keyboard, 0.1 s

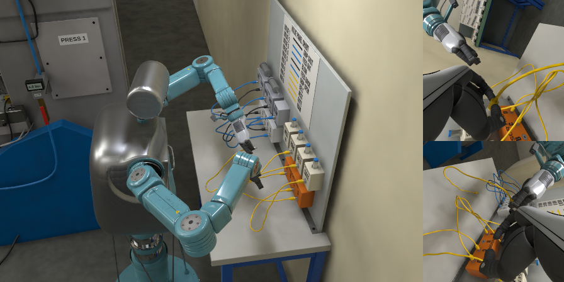R 147 984 1044, 46 88 7, -14 0 99, 12, tips 17 28 106, 18 66 107, 6 43 74. L 131 984 1215, 46 88 7, -14 0 99, 2, tips 18 -34 106, 19 -58 107, 6 -45 63. Base. Camera 1245, -1 61 79, 100 2 0

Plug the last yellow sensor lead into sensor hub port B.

L> d15 f3 w15 x2
